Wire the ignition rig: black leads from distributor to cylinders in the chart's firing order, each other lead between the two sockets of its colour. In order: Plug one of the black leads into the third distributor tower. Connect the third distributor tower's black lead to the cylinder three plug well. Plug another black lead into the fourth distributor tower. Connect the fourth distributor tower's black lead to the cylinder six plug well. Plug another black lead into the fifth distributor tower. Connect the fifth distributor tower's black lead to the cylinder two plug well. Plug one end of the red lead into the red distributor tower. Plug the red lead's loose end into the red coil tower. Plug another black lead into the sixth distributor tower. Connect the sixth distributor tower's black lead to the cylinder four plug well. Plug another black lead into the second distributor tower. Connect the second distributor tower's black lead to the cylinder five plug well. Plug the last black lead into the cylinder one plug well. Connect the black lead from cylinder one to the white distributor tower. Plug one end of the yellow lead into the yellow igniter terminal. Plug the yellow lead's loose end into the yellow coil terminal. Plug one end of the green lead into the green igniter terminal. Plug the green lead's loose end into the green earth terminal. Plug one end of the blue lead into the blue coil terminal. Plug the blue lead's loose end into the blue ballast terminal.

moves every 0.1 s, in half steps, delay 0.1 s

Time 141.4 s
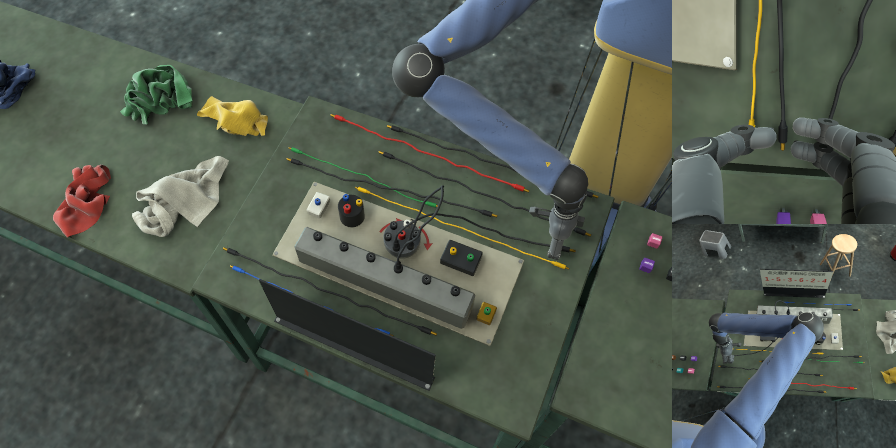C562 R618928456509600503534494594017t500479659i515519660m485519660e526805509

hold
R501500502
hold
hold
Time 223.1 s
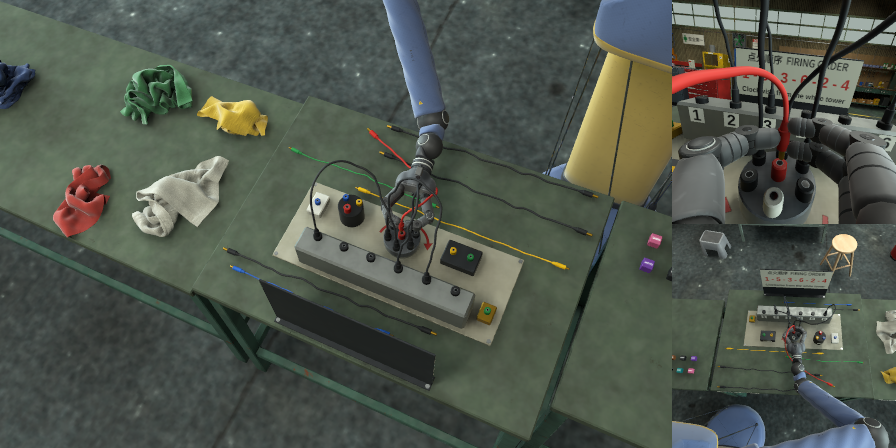C562 R510908462466505406406495534007t500484658i515513660m485514660e514826615

R506504499
R505502496
R503502497
R501500497
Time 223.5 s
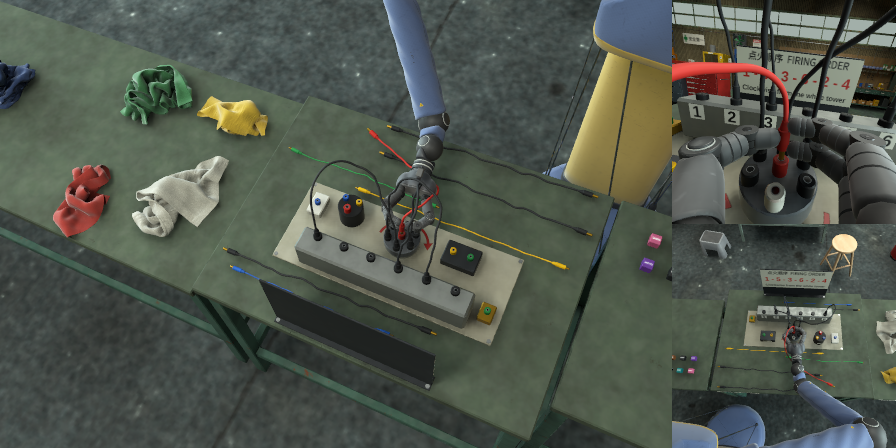C562 R510909462466505406406494534007t500484658i515513660m485514660e514827614

R500500496
R500502496
R503496501
Rt500507497
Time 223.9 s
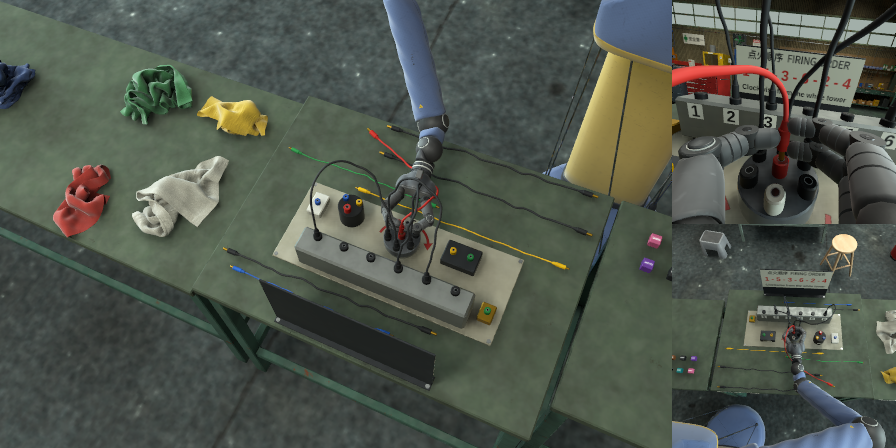C562 R510909461466505406406494534007t500484658i515513660m485514660e514827614

hold
hold
hold
hold
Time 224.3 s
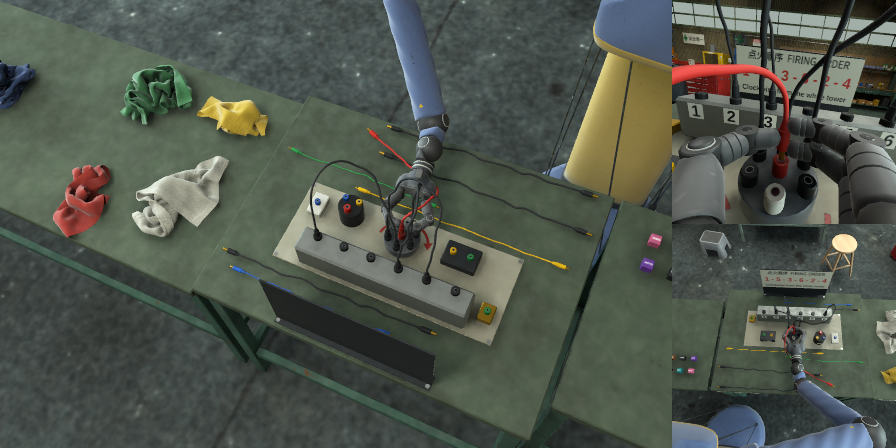C562 R510909461466505406406494534007t500484658i515513660m485514660e514827614

hold
R503498501
R503500501
R503502501
R503504501
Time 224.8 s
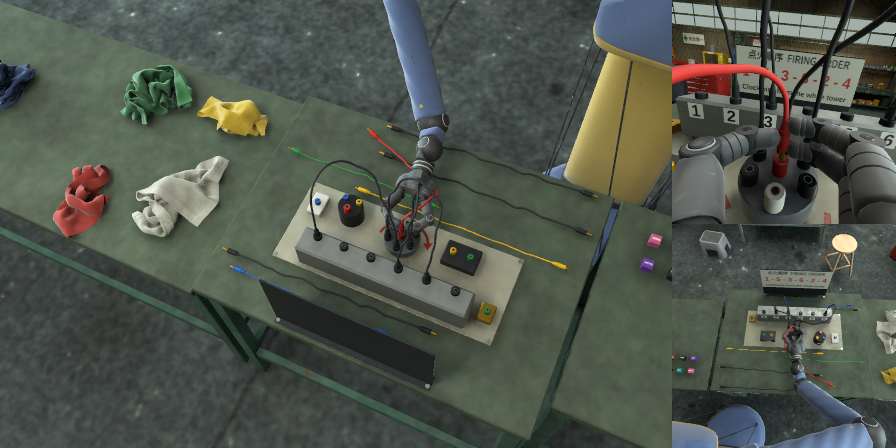C562 R510910461466505406406494534007t500484658i515513660m485514660e514828614

R503506501
R503508501
R503508501t500508496i500493496m500493496
R502508499i500492496m500492496
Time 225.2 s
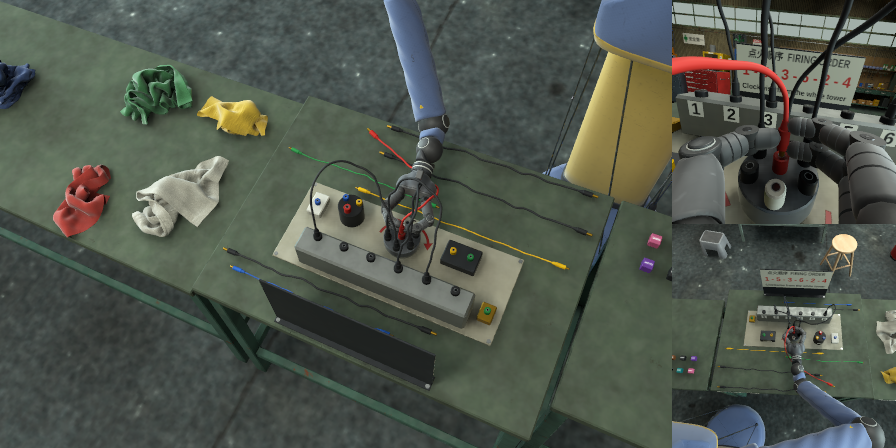C562 R510911462466505406406494534007t500484658i515513660m485514660e515829614

hold
R503504501
hold
hold
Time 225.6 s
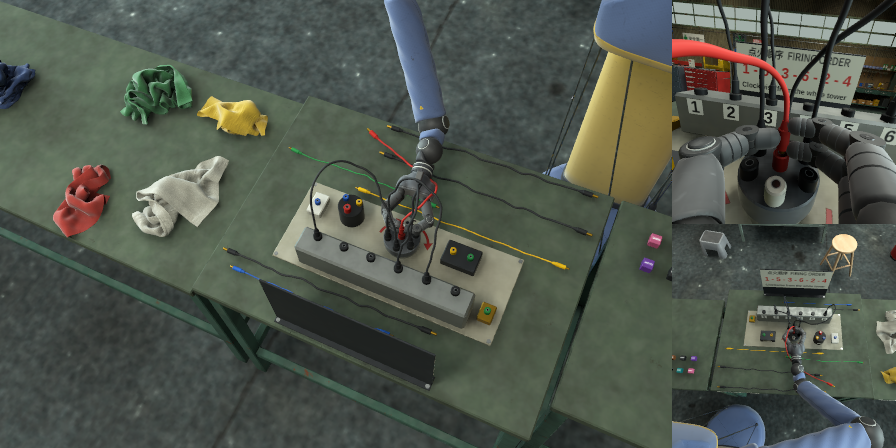C562 R510912461466505406406494534007t500484658i515513660m485514660e515829613

hold
R503500501
R503496501t500506497i500495497m500495497
R503494501502500499500t500501499i500500499m500499499
R503492501504500498500t500498501i500503500m500503500
R502490499506500498500t500497501i500504500m500503500
